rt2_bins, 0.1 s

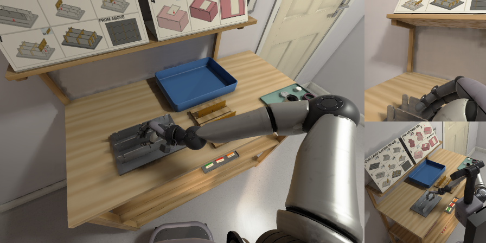R 412 117 116, -15 75 -65, 89 39 25, 14, tips 13 26 104, 18 53 105, 4 53 105, -10 53 102. Base. Head -4 53. Camera 125 -6 587, 60 -4 -80, -7 -100 0

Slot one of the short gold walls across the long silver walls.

0 128 128 128 128 128 128 173 127 122 129 129 135 129 128 133 130 128 126 127 128 128 128 128 128
